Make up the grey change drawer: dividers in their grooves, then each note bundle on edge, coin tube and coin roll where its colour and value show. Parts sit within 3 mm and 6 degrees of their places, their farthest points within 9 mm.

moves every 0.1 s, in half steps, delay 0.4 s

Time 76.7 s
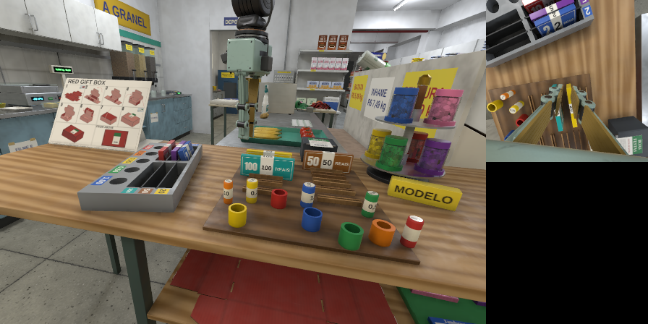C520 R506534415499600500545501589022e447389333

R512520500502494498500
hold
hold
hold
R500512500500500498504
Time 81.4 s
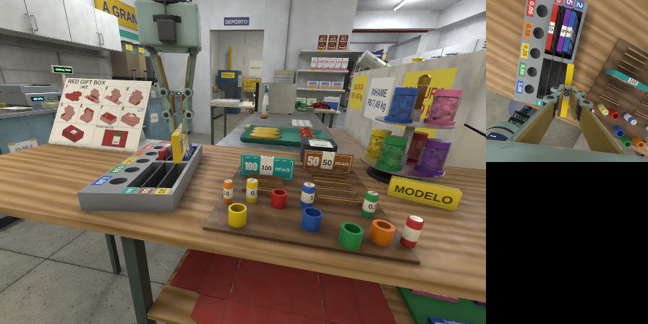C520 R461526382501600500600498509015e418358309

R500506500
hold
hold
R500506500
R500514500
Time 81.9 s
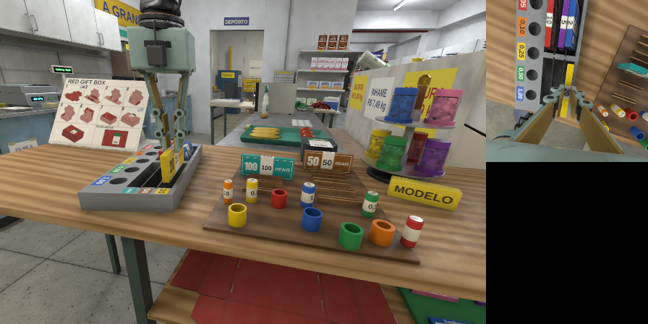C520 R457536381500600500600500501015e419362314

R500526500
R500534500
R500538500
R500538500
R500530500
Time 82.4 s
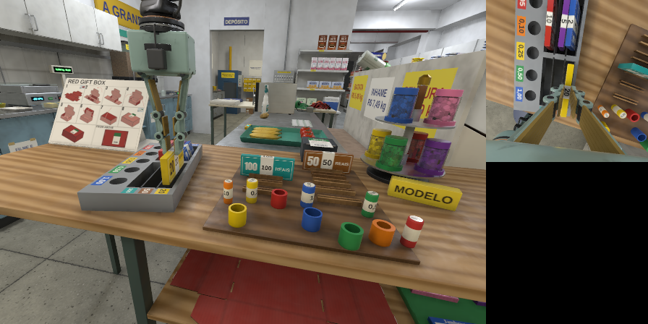C520 R457538381500600500600500501015e420362315

R500522500
R500512500
hold
hold
R500488500500500500511
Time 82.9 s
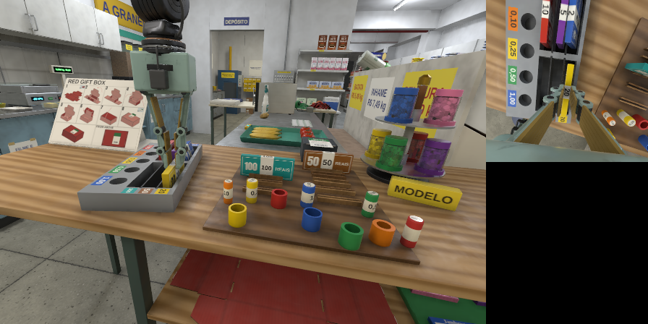C520 R457547381500600500600500501015e423367320

R500474500
R504450501500498500500
R513438506500496500500
R536446510500488500500
R560466518498480500500
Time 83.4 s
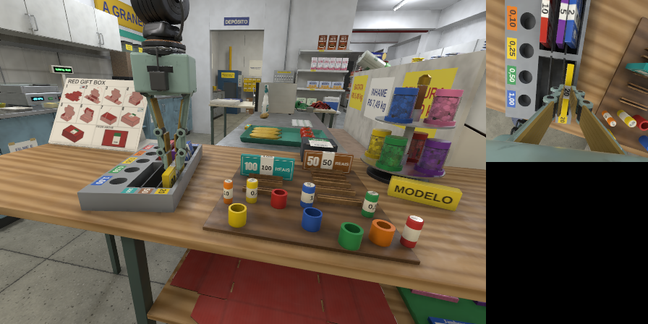C520 R457547381500600500600500501015e423367320

R584486526498472500500
R597496532500466500500
R603502533500464500500
R605502535500464500500
R605502533502466498500
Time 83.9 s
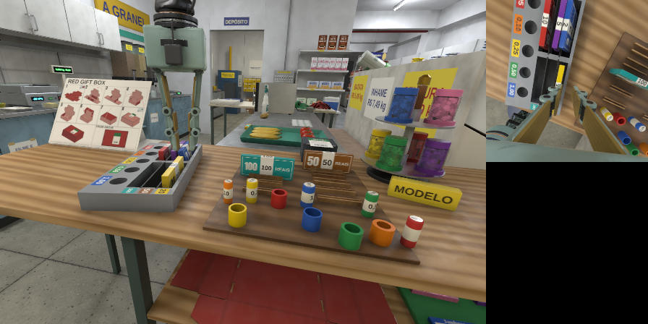C520 R466534383500600500599500512026e422363315

R607502533503466495500
R607500533503464495500
R605500535501464496500
R605502535502464498500
R605502535502464498500
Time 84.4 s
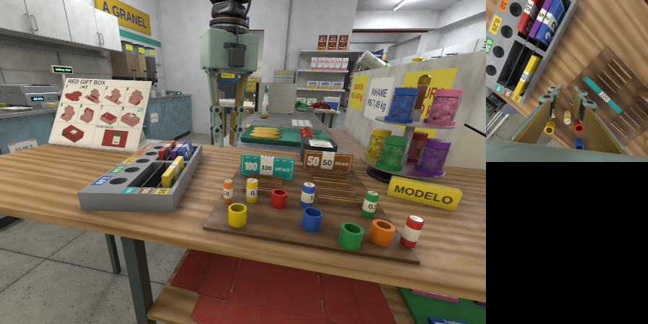C520 R493534392499600499590502543026e438373320

R607502533503464495500
R605504533503464495500
R605502533503466495500
R605504535503466495500
R605502535501464496500
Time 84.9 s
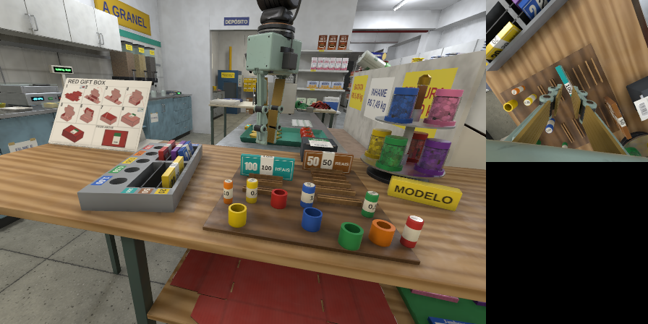C520 R521534400498600499571502570026e453387325

R605504535502464498500
R601506534504466497500
R596508530503468495500
R580516527503474495500
R563528524501480496500
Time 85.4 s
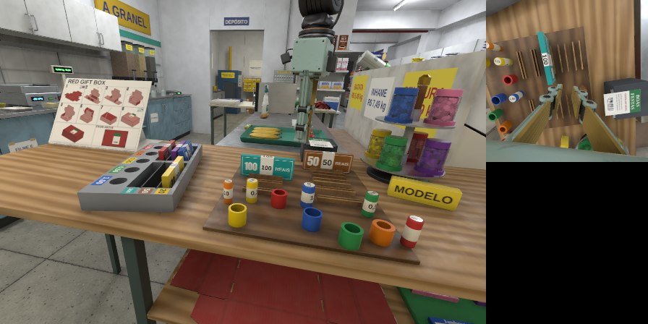C520 R545534408499600499548502588026e469406331

R541534513501486496500
R524532508
R509520505504498497500
hold
R500498500502500498500
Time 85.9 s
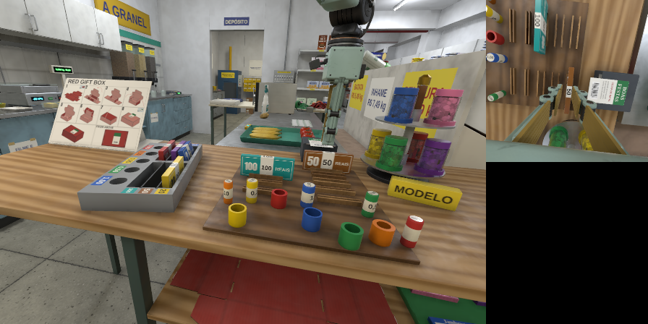C520 R568537415499600499522502598026e483432336

hold
R500504500
R500514500
R500524500
R500530500
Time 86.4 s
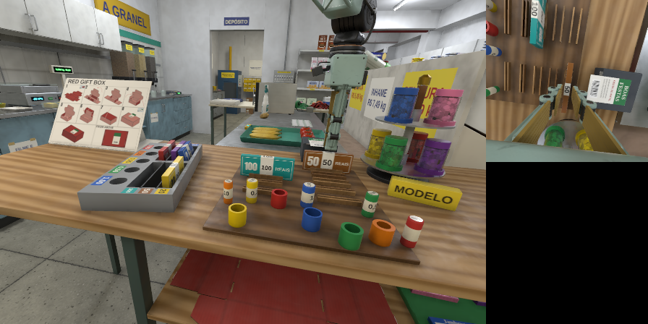C520 R570541416500600500520500598026e485436337

R500526500
R500516502
hold
hold
hold
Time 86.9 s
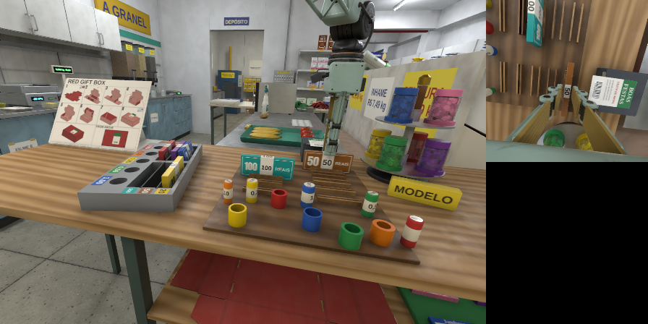C520 R570546416500600500520500598026e485437337

R500500500500500500474
hold
hold
hold
hold
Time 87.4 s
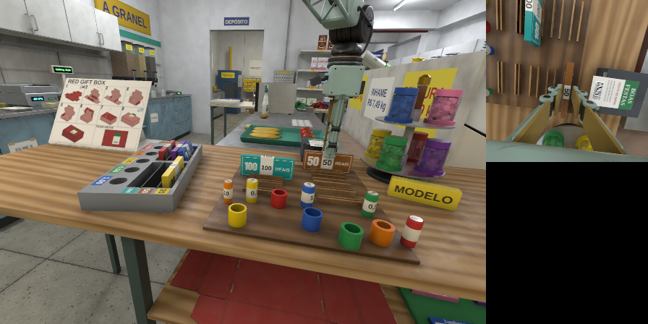C520 R570547416500600500520500598026e486437338

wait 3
R500488500
R500470498
R493440497500502500500
R485416494500504500500
R461408488500512500500
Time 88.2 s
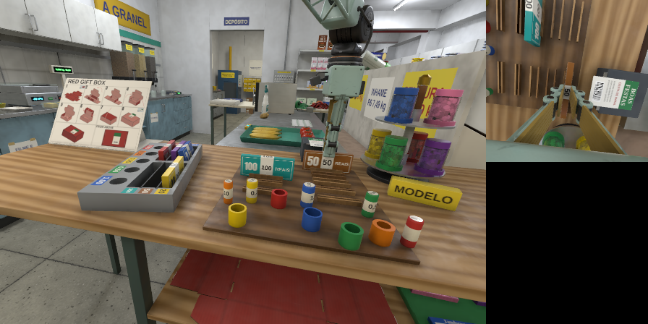C520 R570547416500600500520500598015e486437338

R440414482498520500500
R417434476498526500500
R404456472498530502500
R393478469498532502500
R391490468499534504500
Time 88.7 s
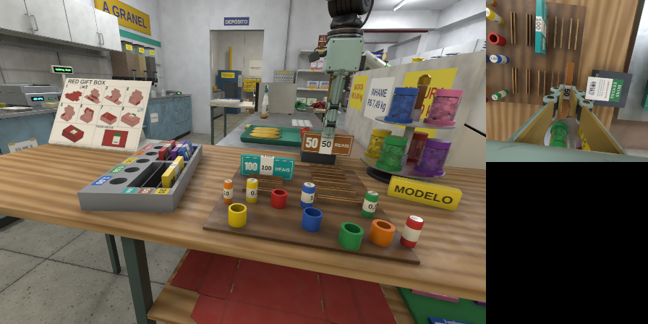C520 R565530414501600501526499596015e481426335

R391498468497534505500
R393498467497534505500
R391498468497534505500
R391498466499534504500
R391498468499534504500
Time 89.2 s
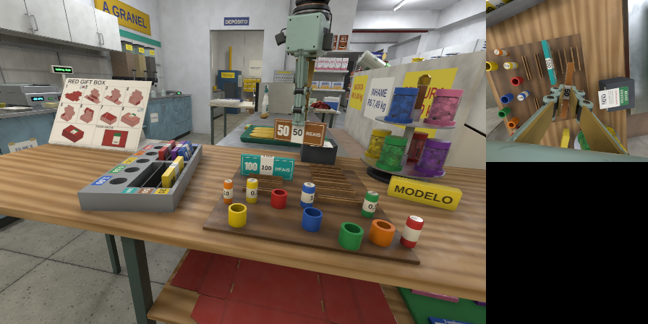C520 R539522407502600501553498585015e463396327

R393500467497534505500
R393500469497534505500
R391500470497534505500
R391498468499534504500
R391498468499534504500
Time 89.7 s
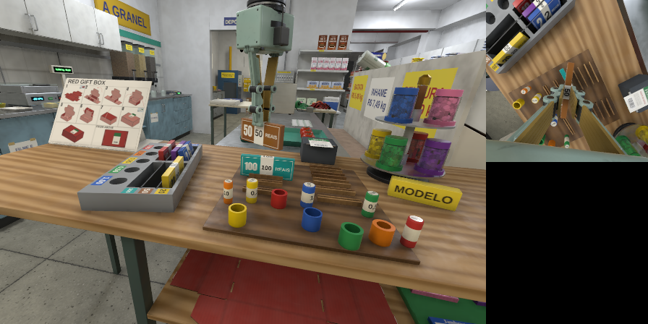C520 R510522398502600501576497565015e446378320

R393498467499534504500
R391500470499534504500
R393502469497534505500
R396504471499534504500
R406516473499530504500
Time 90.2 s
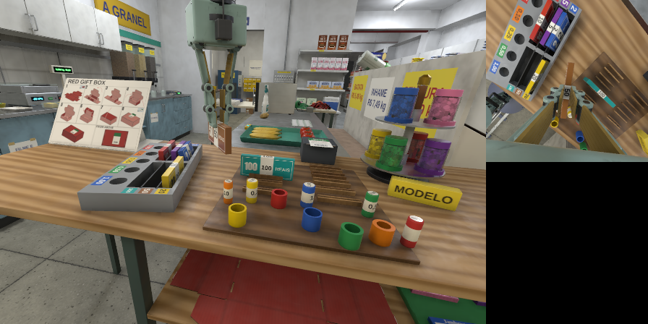C520 R485522391502600501591498541015e429365313

R419532475499526504500
R443552485499518504500
R464562490499512504500
R483554497
R494536499
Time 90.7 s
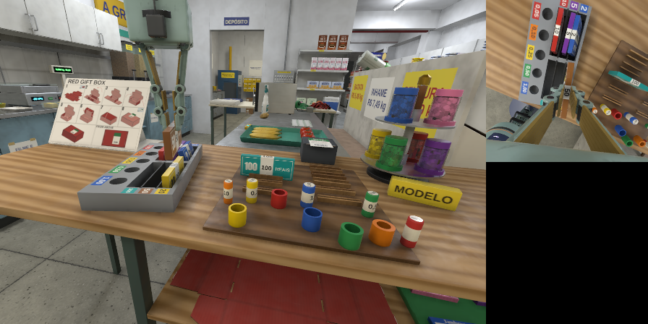C520 R457523383502600501599498511015e415357308

R500516500
hold
hold
hold
R500506500
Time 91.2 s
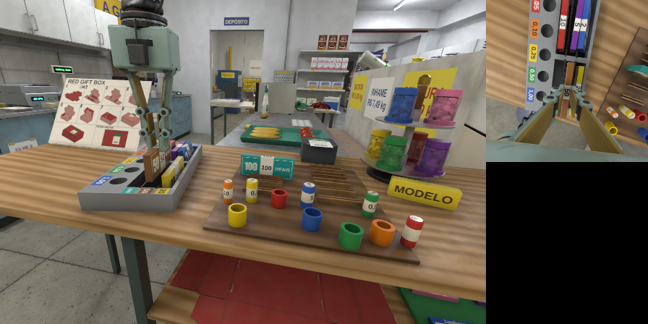C520 R448536380500600500600500502015e414360313

R498514500
R500526500
R500534500
R500540500
R500536500
